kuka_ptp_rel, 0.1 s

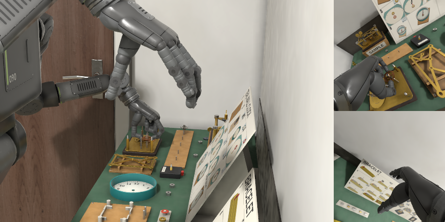R joints 77 69 -37 109 -104 100 -149, 428 -371 434, 0 0 -100, 100 0 0, 96, tips 15 -12 123, 21 106 124, 4 106 125, -13 107 122, -28 104 102. L joints -26 33 42 102 65 -68 -26, 277 511 42, 1 -16 -99, -100 -1 -1, 17, tips 17 -24 106, 17 -69 107, 6 -45 65, -10 -41 58, -21 -41 52. Torso joints 386. Base. Camera 540 -1077 621, -12 95 -28, 99 13 2

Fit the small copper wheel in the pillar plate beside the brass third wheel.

L: PTP_REL {A1 -0.11, A2 -0.96, A3 0.00, A4 0.60, A5 -1.69, A6 0.72, A7 1.75}
L: GRIP(13.2)
